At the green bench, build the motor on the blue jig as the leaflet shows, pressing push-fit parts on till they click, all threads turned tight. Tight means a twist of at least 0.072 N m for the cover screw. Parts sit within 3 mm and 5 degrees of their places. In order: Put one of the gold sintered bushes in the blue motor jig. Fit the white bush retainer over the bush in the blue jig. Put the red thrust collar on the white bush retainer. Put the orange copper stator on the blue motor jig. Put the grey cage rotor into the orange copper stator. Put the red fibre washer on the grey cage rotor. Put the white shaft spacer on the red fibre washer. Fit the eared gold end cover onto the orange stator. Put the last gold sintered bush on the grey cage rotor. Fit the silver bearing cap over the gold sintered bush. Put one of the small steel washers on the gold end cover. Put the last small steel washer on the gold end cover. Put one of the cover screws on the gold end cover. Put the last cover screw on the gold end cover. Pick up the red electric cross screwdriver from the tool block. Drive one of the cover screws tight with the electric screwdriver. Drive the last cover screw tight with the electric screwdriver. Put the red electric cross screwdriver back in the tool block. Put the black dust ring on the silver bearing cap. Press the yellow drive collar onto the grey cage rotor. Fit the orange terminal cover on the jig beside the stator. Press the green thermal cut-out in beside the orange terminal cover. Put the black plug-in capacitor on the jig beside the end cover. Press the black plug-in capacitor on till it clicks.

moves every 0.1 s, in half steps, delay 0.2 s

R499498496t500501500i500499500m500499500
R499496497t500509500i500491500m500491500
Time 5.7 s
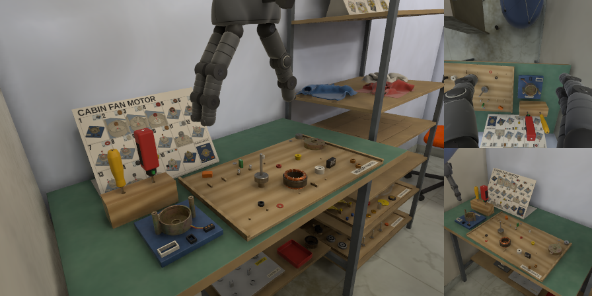C522 R510524360500600500417500444152t500408677i515590678m485590678e613413390

R499492497t500512500i500488500m500488500e502486490
R499492497501500498500t500511499i500489499m500489499e501480485
Rt500508499i500490499m500490499
R499496496t500507500i500489500m500489500
Rt500506500i500488500m500488500
Rt500506500i500488500m500488500
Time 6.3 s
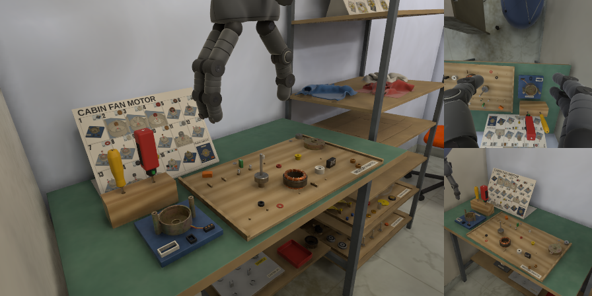C522 R510523360500600500417500444128t500423676i515573678m485573678e613410388

Rt500507500i500488500m500488500
Rt500508500i500488500m500488500
R500496494t500508500i500488500m500488500
R500496494t500509500i500488500m500488500
Rt500509500i500488500m500488500
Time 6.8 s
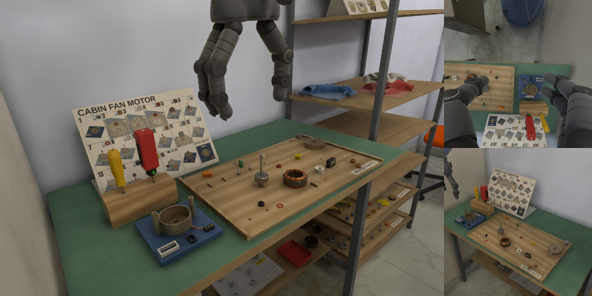C522 R510523360500600500417500444099t500434677i515555678m485555678e613409387

R499498496t500510500i500488500m500488500
Rt500510500i500488500m500488500
Rt500510500i500488500m500488500
R499492496t500512500i500488500m500488500
R499484496t500512500i500488500m500488500e502490505
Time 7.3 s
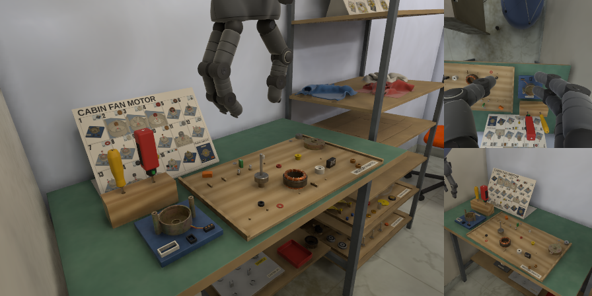C522 R510523360500600500417500444066t500449677i515537678m485537678e613409387

R499472497t500512500i500490500m500490500e501476504
R499460497t500512500i500495500m500495500e501466504
R499452496t500512500i500496500m500496500e503462503
R499446496t500512500i500498500m500498500e504458501
R499448497t500505499i500494499m500494499e504458501
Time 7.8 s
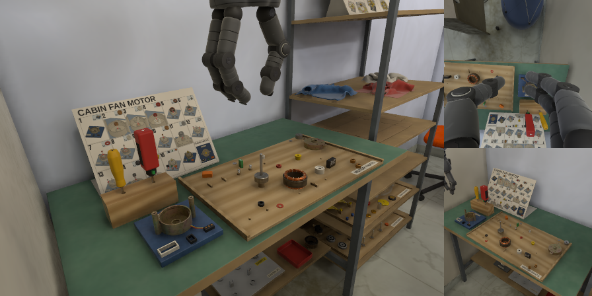C522 R510517360500600500417500444036t500465677i515523678m485523678e613404387

R499452497t500514495i500487496m500487496e501460503
R499456496t500502500i500501500m500501500e501462503
R498458495t500500501e501464503
R499462496i500507502m500507502e501466504
R499458497e501464504
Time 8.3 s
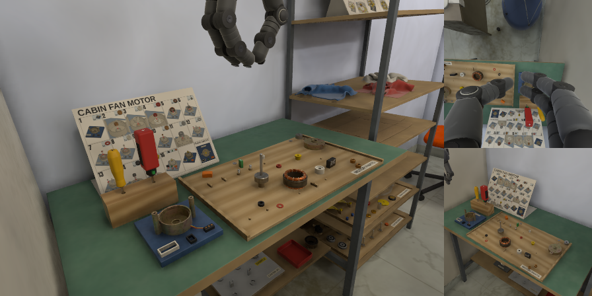C522 R510503360500600500417500444014t500480675i515516677m485516677e613390387

R499456497e503462503
R499458496e501464503
R499460496e501464503
R499458496e501464504
R499458496e502464505
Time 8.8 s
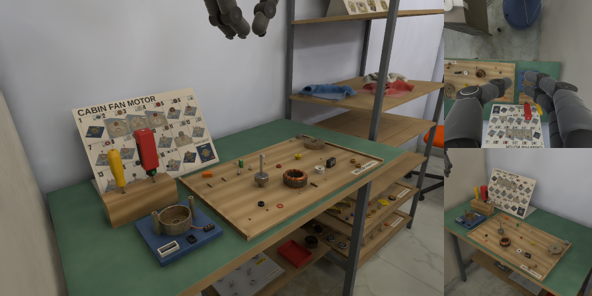C522 R510493360500600500417500444021t500477676i515521678m485521678e613379387

R499458496e502464505
R499456497e503462503
R499456497e501462503
R499464496e501466504
R499474496e497472508
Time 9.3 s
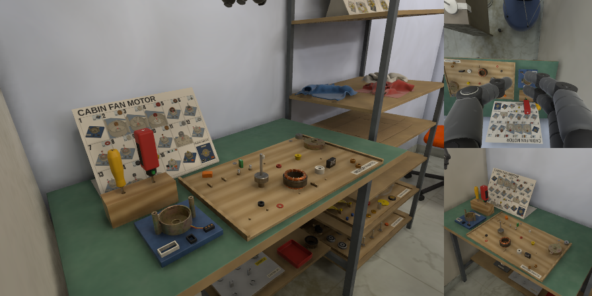C522 R510482360500600500417500444021t500477676i515521678m485521678e613368387

R499486496e500486506
hold
hold
hold
hold
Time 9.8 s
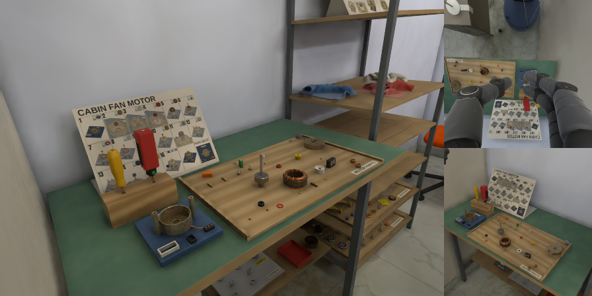C522 R510478360500600500417500444021t500477676i515521678m485521678e613364387

hold
B504500500
B514500500
B524500500
B532500500
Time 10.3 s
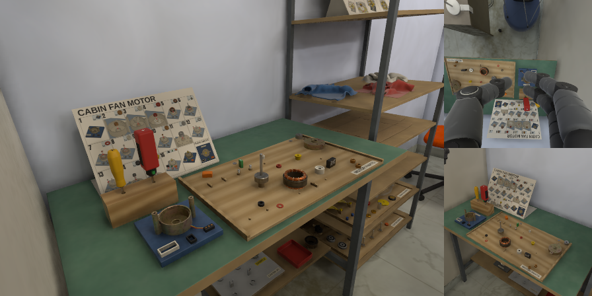C522 R509477361500600501417500444021t500477676i515521678m485521678e611364390

B535500500
B533500500
B526500500
B515500500
hold
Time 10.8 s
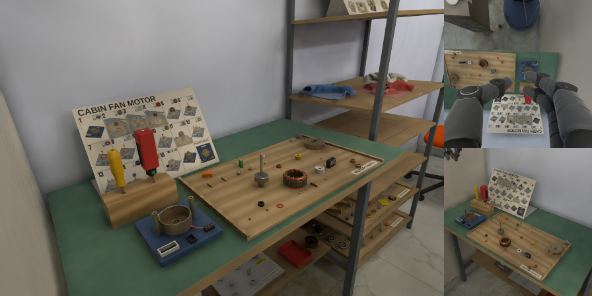C522 R499478377501600500417500444021t500477676i515521678m485521678e603364403

hold
hold
hold
hold
hold
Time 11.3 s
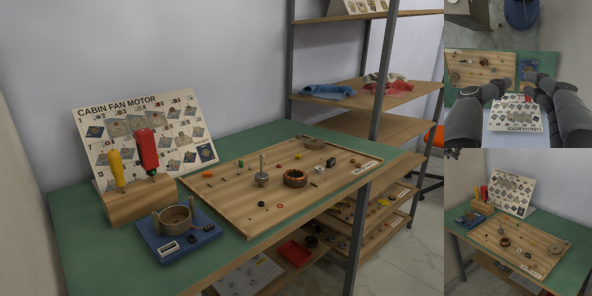C522 R499477375500600500417500444021t500477676i515521678m485521678e602364404

hold
hold
hold
R501494496
R504484501
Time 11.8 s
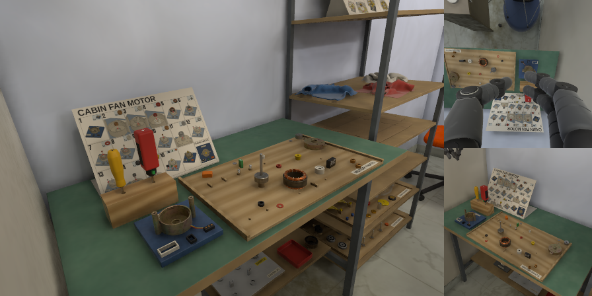C522 R499477376500600500417500444021t500477676i515521678m485521678e602364404

R511476506
R528494517
R547522530500498500500
R561550542e559534532
R568566546500496500500e562542535
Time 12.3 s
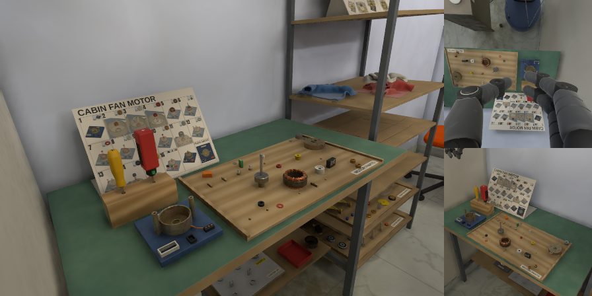C522 R505477380500600500417500444021t500477676i515521678m485521678e609365406

R570574547e563548536
R572576548502496501500e566552535
R572576548502496501500e567554533
R575576546500496500500e570556530
R574576548501494498500
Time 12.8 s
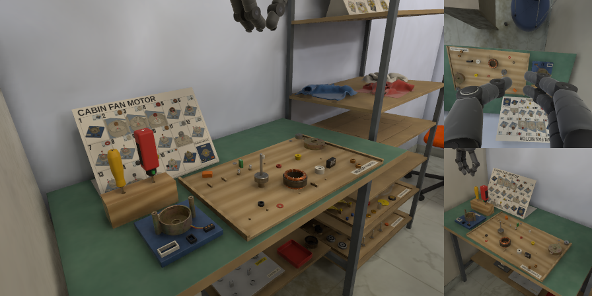C522 R524497395500600500419500441021t500477676i515521678m485521678e626378415

R573576550503494499500
R573578550502496501500
R574576548502496501500e573558516
R574576548502494501500e571554511
R574574548503494499500e569556510
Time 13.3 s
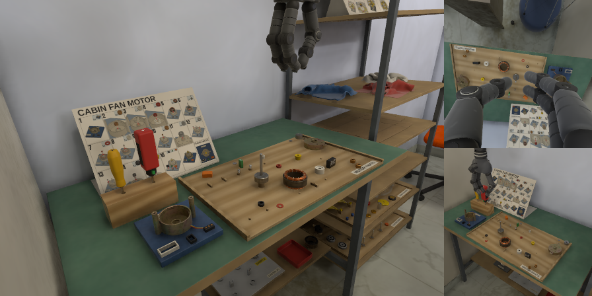C522 R545519409500600500422499437021t500477676i515521678m485521678e645393421

R574576548501496498500e569560508
R573576550500496500500e567560503
R571576550502494501500e566558501
R574576548e565558498
R575576551503496499500e561558497
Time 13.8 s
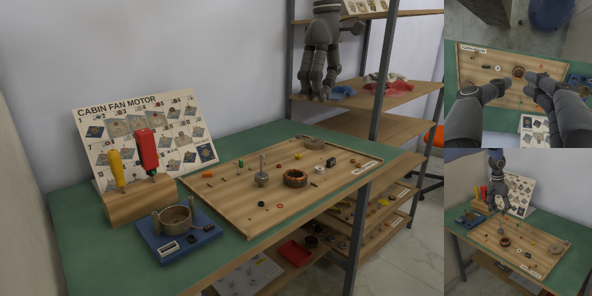C522 R565540423500600499426499433021t500477676i515521678m485521678e662408422

R575576551502494501500e560554492
R571576550502494501500
R572574548
R571576550503496499500
R571578550502496501500e539546491
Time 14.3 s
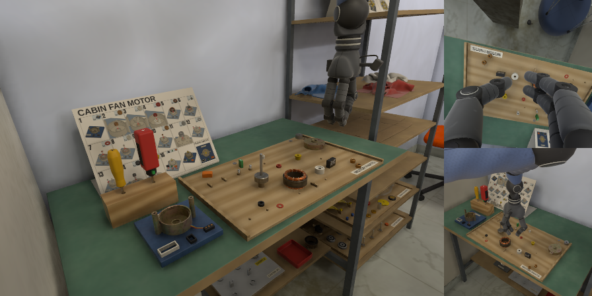C522 R585562437500600499428499430021t500477676i515521678m485521678e677421420

R566580546e532540493
R558576538502498501500e525546496
R545574529e520556499
R528564521504498501500e520568497
R517550511e518568496
